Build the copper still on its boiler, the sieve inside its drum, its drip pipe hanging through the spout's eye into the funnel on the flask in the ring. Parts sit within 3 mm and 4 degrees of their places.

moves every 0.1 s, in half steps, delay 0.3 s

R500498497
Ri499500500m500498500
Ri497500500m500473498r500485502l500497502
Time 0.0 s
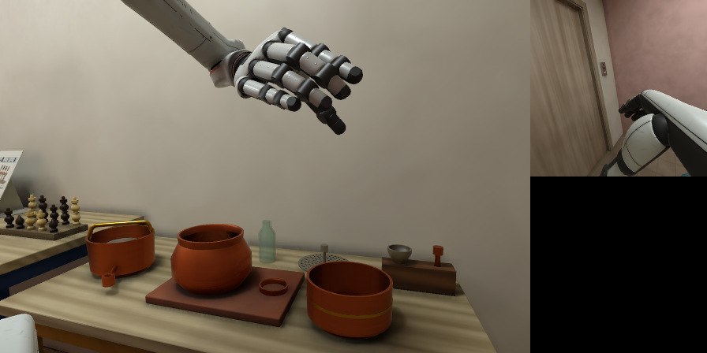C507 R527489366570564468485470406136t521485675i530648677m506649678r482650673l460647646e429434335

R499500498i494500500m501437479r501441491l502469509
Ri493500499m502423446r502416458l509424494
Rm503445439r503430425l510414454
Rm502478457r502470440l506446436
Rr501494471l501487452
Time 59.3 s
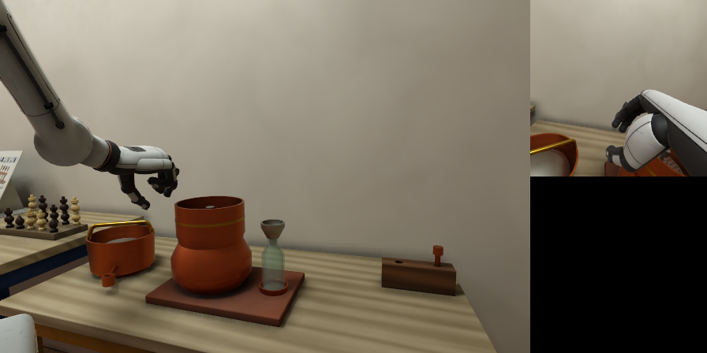C507 R427536456502583555557454568039t521536676i533596678m509597678r486557593l470555584e413430320

R458514515508466488500
R456514516507466486500
R455514515507468486500
R453514516508468485500
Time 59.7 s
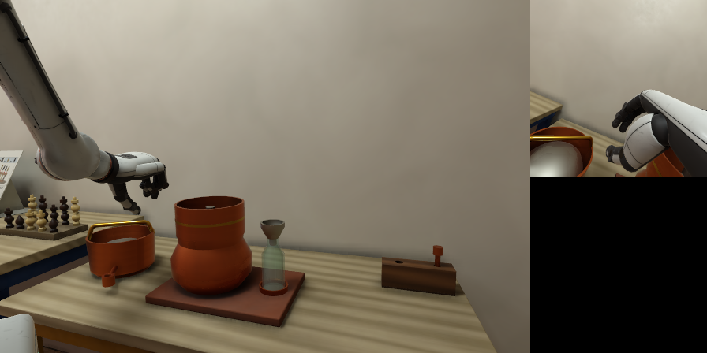C507 R418539460498581559533445577040t521536677i533597678m509597678r486557593l470555585e413430326

R452516518507466486500
R449518517507466486500
R452516518507472489500
R461512515506480492500
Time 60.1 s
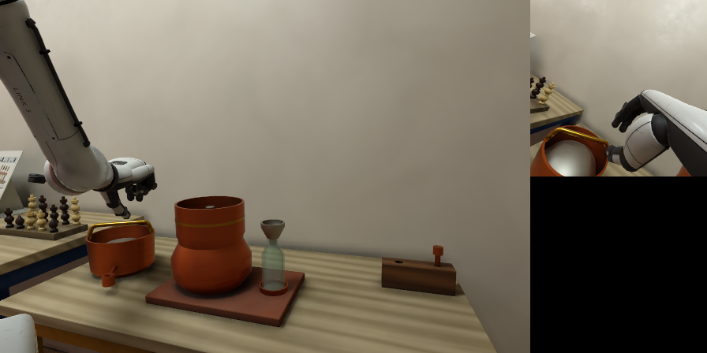C507 R407543463493579561508439579040t521536677i533597678m509597678r486557593l470555585e414432334

R475506511505486496500
hold
hold
hold
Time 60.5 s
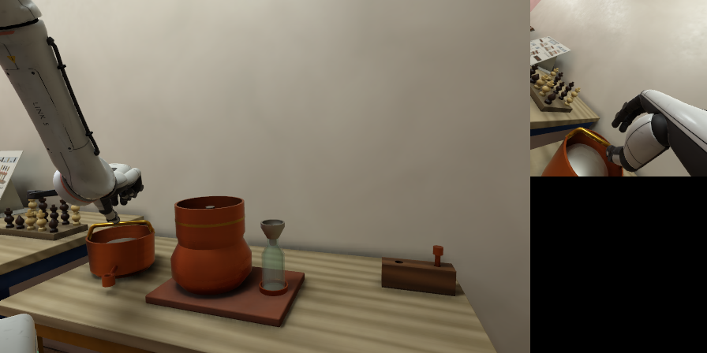C507 R397546467488577562486436576040t521536677i533597678m509597678r486557593l470555585e414435342

R501500502t500502500i500498500
R502516514t500506500i500494500m500496501
R499532527
R499538530t500504500m500495500
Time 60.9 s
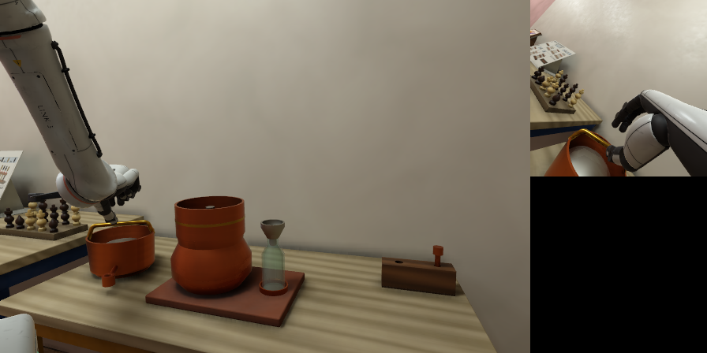C507 R395547468486577563483436575040t521536677i533597678m509597678r486557593l470555585e414435343

R498532528t500503499i500498499m500498499
R498528523t500501500i500500499m500497500
R496524520
R498514513m500499500
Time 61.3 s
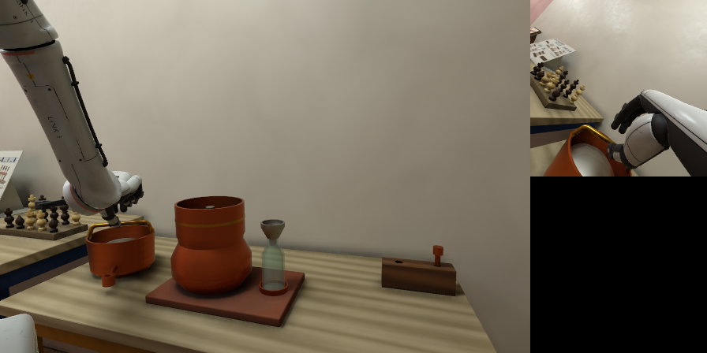C507 R395553473486577562483436575030t521541677i533591678m509593678r486557593l470555585e414439352

hold
hold
hold
R500498497t500504500i500499501m500497500
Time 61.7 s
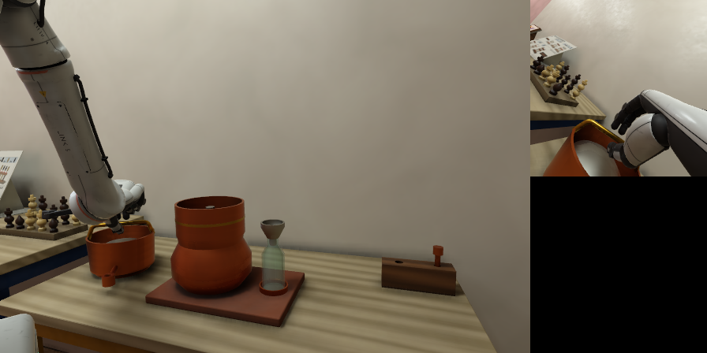C507 R394558478486577562484436575027t521542677i533591677m509591678r486557593l470555585e414443359

Rt500506500i500497501m500495500
Rt500506500i500496500m500495500
Rt500505500i500494500m500495500
Rt500502500i500494500m500495500
Rt500500499i500495500m500495500
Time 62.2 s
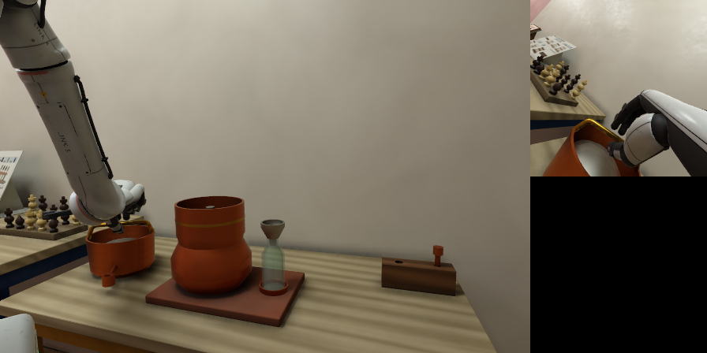C507 R394558478486577563484436575023t521546677i533590678m509588678r486557593l470555585e414443359

Ri500494500m500495500
Ri500494500m500495500
Ri500494500m500495500
Ri500494499m500495499
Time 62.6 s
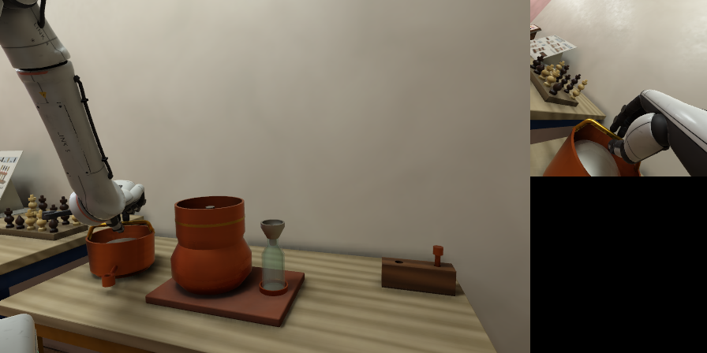C507 R394558477486577563484436575013t521548677i533582678m509581678r486557593l470555585e414443359

Rt501514496i499493497m499494497r500500499l500500498
Rt503529490i497487494m499488493r500500496l500500496
Rt505540483i495482491m498483490l501500496
Rm499483490r500500496l501501496
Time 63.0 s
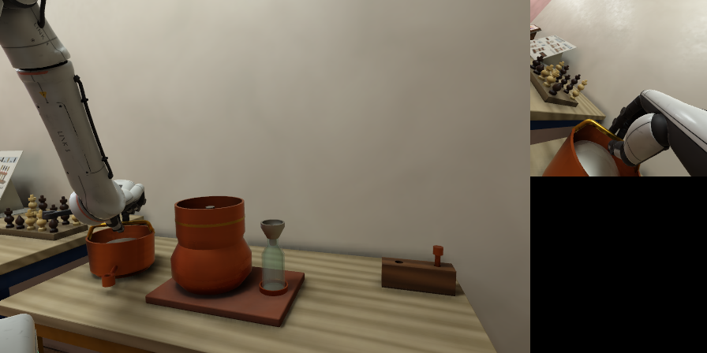C507 R394558478486577563484436575008t521548676i534577678m509577678r486557593l470555584e414443359

Ri496481492m499482490r499500496l501501496
Rr499500496
Rr500501496l500501497
Rr500501496l500501497
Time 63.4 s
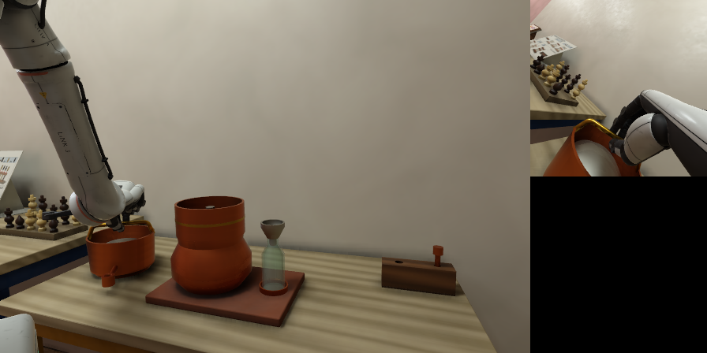C507 R394558478486577563484436575005t521550676i532577678m509576677r486557589l470556580e414443359

hold
R500494497r500501496l500501497
hold
hold
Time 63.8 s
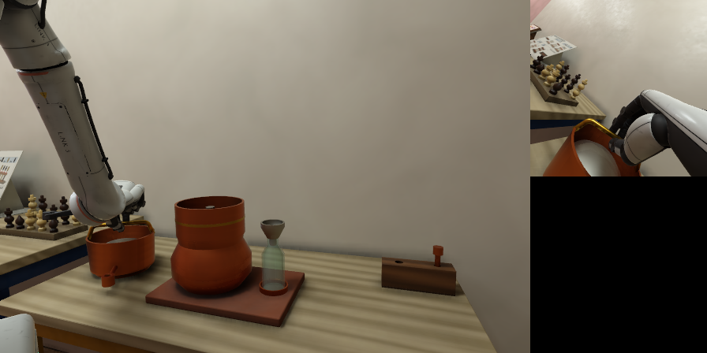C507 R395558478486577563484436575005t521550676i534577678m508576677r486558583l470557575e414443359

R500472497496498498500t504538484r499502499l500501499
R500448500493496498500
R501420502493492498500
R503406497492488499500r500502499
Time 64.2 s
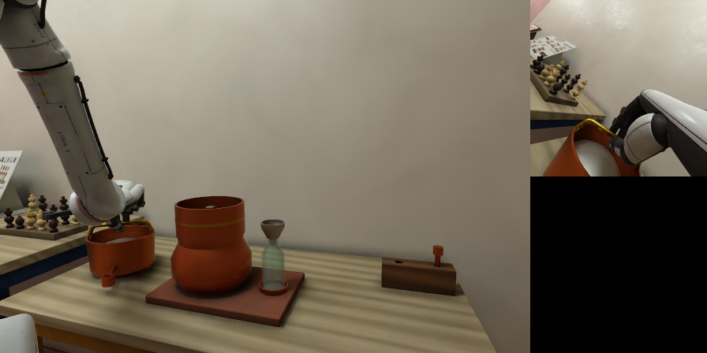C507 R394557477486578561483437576005t521550676i534576678m508576677r486559580l469559573e414442357

R506402495496484498500
R510408494499482498500
R513416491500482500500
R516416491500482500500
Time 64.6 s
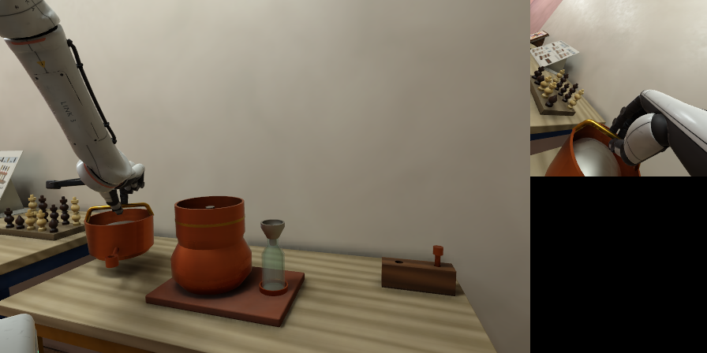C507 R394542478483581557477441577005t521549676i534576678m508576677r486561580l469559572e415437347

R524414488500480500500
R531412484498476501500
R543412479498474501500
R554414474500472500500
